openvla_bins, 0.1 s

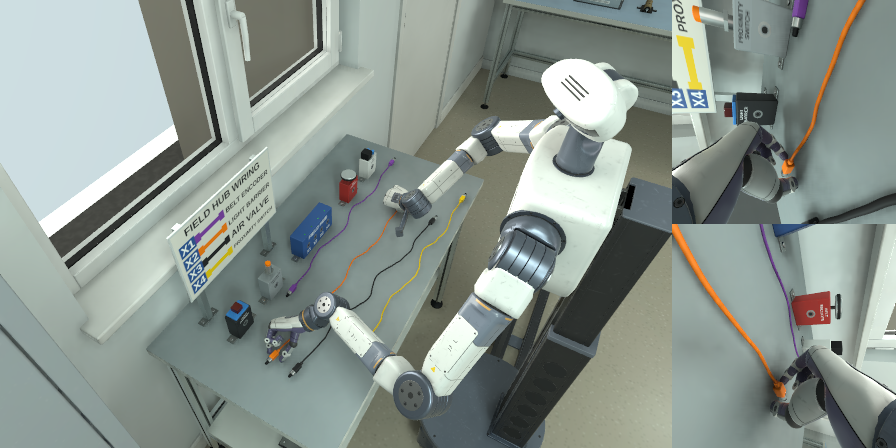R 224 -61 1705, 36 15 92, -83 -40 39, 14, tips 14 25 125, 15 65 126, 6 43 74, -10 40 66, -21 39 59. L -162 348 1313, -37 92 16, 82 40 -40, 15, tips 14 -25 125, 15 -67 126, 6 -44 75, -10 -40 66, -21 -39 59. Base. Camera 1201, 0 -69 -72

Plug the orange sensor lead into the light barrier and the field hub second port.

128 128 128 128 128 128 33 128 128 128 128 128 128 128 128 128 128 128 128 128 128 128 128 128 128 128 128 128 32 128 128 128 128 128 128 128 128 128 128 128 128 128 128 128 128 128 128
